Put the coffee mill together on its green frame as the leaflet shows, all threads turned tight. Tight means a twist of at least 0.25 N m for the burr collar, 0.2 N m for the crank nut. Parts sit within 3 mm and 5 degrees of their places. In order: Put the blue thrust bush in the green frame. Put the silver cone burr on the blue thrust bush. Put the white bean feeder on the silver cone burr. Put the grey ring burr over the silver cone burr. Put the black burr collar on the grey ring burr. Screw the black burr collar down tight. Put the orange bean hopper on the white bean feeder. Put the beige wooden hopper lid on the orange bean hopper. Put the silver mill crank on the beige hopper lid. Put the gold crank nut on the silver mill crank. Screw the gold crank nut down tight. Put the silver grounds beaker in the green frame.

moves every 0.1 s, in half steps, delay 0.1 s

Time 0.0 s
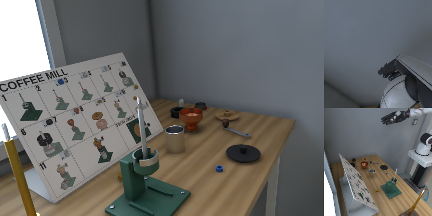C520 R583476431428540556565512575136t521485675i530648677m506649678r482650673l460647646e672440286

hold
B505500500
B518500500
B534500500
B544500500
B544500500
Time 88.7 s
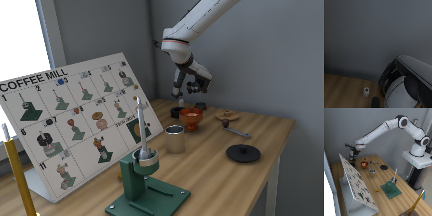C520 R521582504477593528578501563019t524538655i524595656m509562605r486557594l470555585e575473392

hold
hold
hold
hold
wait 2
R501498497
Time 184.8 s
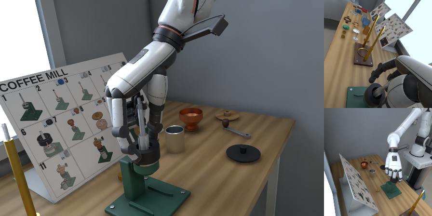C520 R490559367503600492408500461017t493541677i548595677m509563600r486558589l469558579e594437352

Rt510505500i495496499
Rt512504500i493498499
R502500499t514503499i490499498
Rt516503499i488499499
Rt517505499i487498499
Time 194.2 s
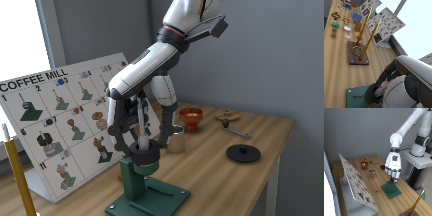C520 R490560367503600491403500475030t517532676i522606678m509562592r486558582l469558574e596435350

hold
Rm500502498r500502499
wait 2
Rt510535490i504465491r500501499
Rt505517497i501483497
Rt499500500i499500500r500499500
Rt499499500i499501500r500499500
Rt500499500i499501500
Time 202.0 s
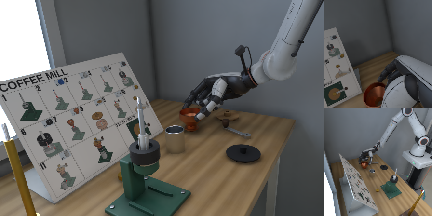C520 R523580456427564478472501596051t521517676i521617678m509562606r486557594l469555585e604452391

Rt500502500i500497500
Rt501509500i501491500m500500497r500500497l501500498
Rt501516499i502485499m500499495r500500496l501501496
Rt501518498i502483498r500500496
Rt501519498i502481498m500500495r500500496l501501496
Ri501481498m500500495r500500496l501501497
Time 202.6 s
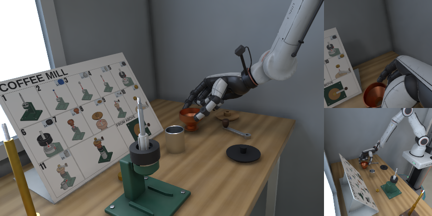C520 R523580456427564478472501596047t521519677i522614678m509561601r486557590l470556581e604452391

Rm500500496r500500496l501501497
Rm500500496r500501496l500501497
Rm500500496r499501496l500501497
R501494497m500500496r499501496l500501497
R501480497m500501496r499501497l500501497
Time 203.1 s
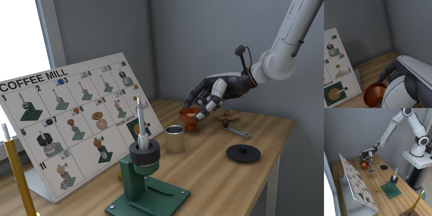C520 R523580456427564478472501596047t521519677i521614678m509561594r486558584l470558576e604452391

R500460494
R493440477502496499500m500502498r500502498l500501498
R486426458502490499500
R479426440500486500500
R474430426500484500500r499502499
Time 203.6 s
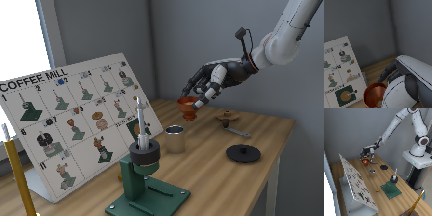C520 R521565450428565476468500595048t521519677i521614678m509564589r486560580l469560572e606444382

R472434423500482500500
R472432421498482501500
R472432423498482501500
R472432423500480500500
R472432421500480500500
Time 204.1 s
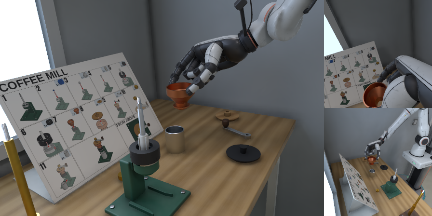C520 R513547429432565466454500589048t521519677i521614678m509564589r485561579l469560572e611434363

R472432423498482501500
R472432423498482501500
R472434423498482501500
R470436422498480501500
R469438420500480500500
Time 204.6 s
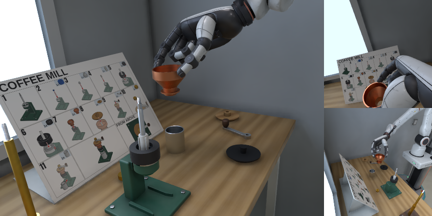C520 R505529407439565456441500581048t521519677i521614678m509564589r485561579l469560572e619430347

R468442418500480500500
R469446413498480501500
R465458410498478501500
R465470410499478503500
R467484414499480503500
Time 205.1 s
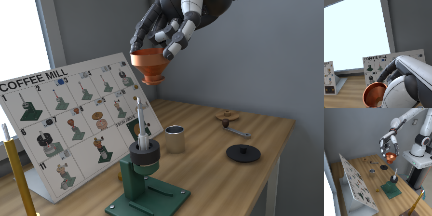C520 R495516383448566445427500569048t521519677i521614678m509564589r485561579l469560572e625429338

R474498426498484501500
R481510451498488501500
R490516474
R498512490
hold
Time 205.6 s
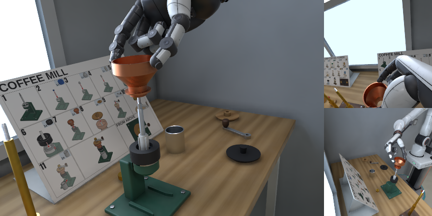C520 R490517368454565440421500561048t521519677i521614678m509564589r485561579l469560572e624429338

hold
R501498502500498500500
hold
hold
hold
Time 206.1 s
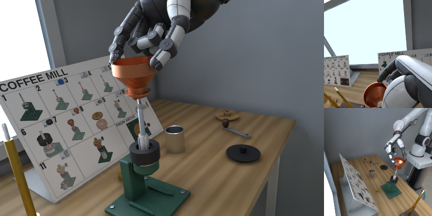C520 R490517368454565440420500560048t521519677i521614678m509564589r485561579l469560572e623429339

hold
hold
R504500500
hold
R503498501
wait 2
R499516503498502501500
R497536503
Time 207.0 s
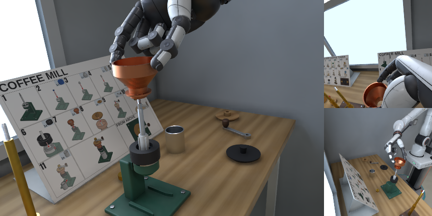C520 R490518368454565440420499560048t521519677i521614678m509564589r485561579l469560572e623429339

R499560503
R501574502
R504576499501500504500
R506566498505500509500
R506548498505502509500
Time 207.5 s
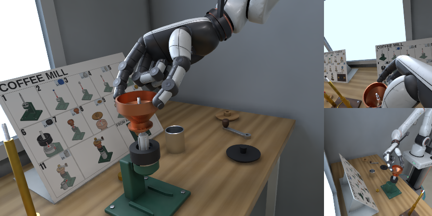C520 R489536368453565440420498560048t521519677i521614678m509564589r485561579l469560572e614430345

R506532498504502505500
R507528497503500501500
R502512499
R502506499
R504502499
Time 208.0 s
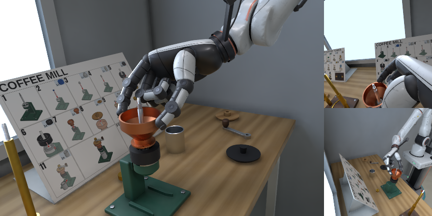C520 R490544368451564442420494560048t522519677i521614678m509564589r485561579l469560572e608432349

R506500498
R504500499
R502500499499500498500
R501502502499500496500
R499502503499500496500
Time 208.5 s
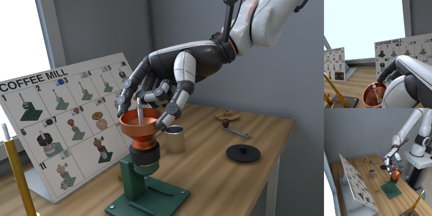C520 R490544368451565441420495560048t522519677i521614678m509564589r485561579l469560572e608432349

R499504503496500495500
R497502503496500495500
R498502505496500495500
hold
hold
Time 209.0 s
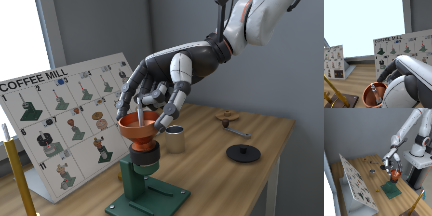C520 R489546369454565439420500560048t521519677i521614678m509564589r485561579l469560572e607432350

hold
R502500499t501517498i502484499
Rt500506501i501497502m500500502r500500501
Rt500494502i500512502m500499507r500498503l501499502
Rt500477501i499529499m500497511r500498505
Rt500472499i500527498m500499512r500498507l502496507
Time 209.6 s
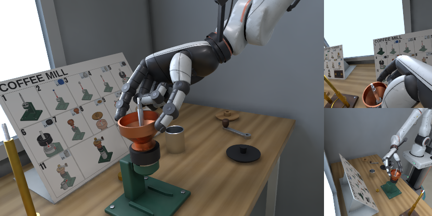C520 R489546369454565439420500560055t521516678i521622680m509563594r485560581l469559573e607432350

Rt501479498i501516497m500500509l501498506
Rt500486497i501507498l500499504
Rr500500503l500499502
Rr500500503l500500502
R506490504r500500503l501500502
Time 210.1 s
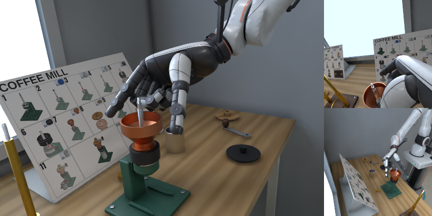C520 R489546369454565439420500560098t521485676i522648677m509562605r486558589l469556580e606432350

R514476514r500500503l501500502
R527464530499500498500l500500503
R541456551499502498500r500499502l500500502
R547464561499510496500t500505501i499495501r500499502l501500502
R546486559495522491500t500511501i499489501
